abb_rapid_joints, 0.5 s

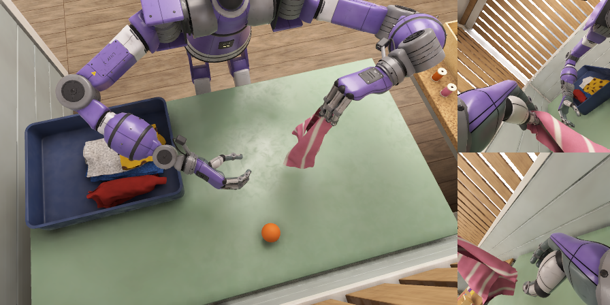R joints 101 64 -95 111 4 14 150, 493 -63 201, -18 95 -24, 98 18 0, 38, tips 15 20 124, 21 73 125, 4 74 125, -13 73 122. L joints 113 60 -51 101 130 -65 -45, 487 135 414, 26 -47 -84, -4 87 -49, 0, tips 16 -46 125, 22 -55 127, 3 -47 126, -13 -47 122. Torso joints 406. Base. Camera 766 -178 1040, -36 10 -93, 24 97 1
T_ROB_R: MoveAbsJ [101.2,64.3,-94.7,111.2,3.8,13.8,150.1], vmax, fine, tool0;
T_ROB_R: g_MoveTo 37.9;
T_ROB_R: Set_thumb [15.2,20.3,124.4];
T_ROB_R: Set_index [20.7,72.7,124.9];
T_ROB_R: Set_middle [3.7,73.5,124.9];
T_ROB_R: Set_ring [-12.7,73.5,121.6];
T_ROB_L: MoveAbsJ [112.6,60.2,-51.5,100.6,129.6,-64.9,-44.6], vmax, fine, tool0;
T_ROB_L: g_MoveTo 0.0;
T_ROB_L: Set_thumb [15.5,-45.5,125.0];
T_ROB_L: Set_index [22.0,-54.7,126.5];
T_ROB_L: Set_middle [3.2,-47.3,125.7];
T_ROB_L: Set_ring [-13.0,-47.1,121.7];
Set_torso [406.1];
Set_base [0.0,0.0,0.0];

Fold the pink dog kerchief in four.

T_ROB_R: MoveAbsJ [101.2,64.3,-94.8,111.2,3.8,13.8,150.2], vmax, fine, tool0;
T_ROB_R: Set_thumb [15.4,19.5,124.3];
T_ROB_R: Set_middle [4.4,73.2,125.2];
T_ROB_R: Set_ring [-13.2,73.0,121.7];
T_ROB_L: MoveAbsJ [112.3,56.6,-51.9,94.0,135.3,-71.2,-40.3], vmax, fine, tool0;
T_ROB_L: Set_thumb [18.3,-73.0,112.9];
T_ROB_L: Set_index [19.5,-37.8,119.9];
T_ROB_L: Set_middle [4.7,-39.5,121.3];
T_ROB_L: Set_ring [-13.0,-47.0,121.7];
